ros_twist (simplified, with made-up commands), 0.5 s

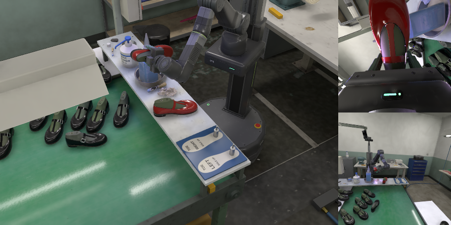R 601 -199 243, -43 -86 -27, 32 13 -94, 65. Base. Camera 1737 716 1243, -59 -42 -69, -57 82 -1

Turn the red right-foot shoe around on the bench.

twist: {linear: {x: -0.003, y: 0.001, z: -0.001}, angular: {x: -0.11, y: -0.19, z: -0.07}}
gripper: {position: 0.055}
cmd_vel: {linear: {x: 0.000, y: 0.000}, angular: {z: 0.000}}
